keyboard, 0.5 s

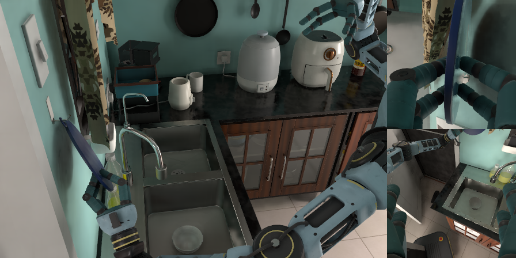R 360 305 920, -65 53 -54, -60 8 80, 112, tips 19 -66 131, 19 66 131, -19 66 131, -19 -66 131. L -202 529 585, -38 -61 70, -93 25 -28, 1, tips 18 15 127, 19 -2 127, -19 -3 127, -19 13 127. Camera 1106, 0 57 82, 100 0 0

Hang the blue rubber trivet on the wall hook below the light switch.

L> z7 thumb 0 16 5 index 0 -23 12 middle 0 -29 17 ring 0 31 17
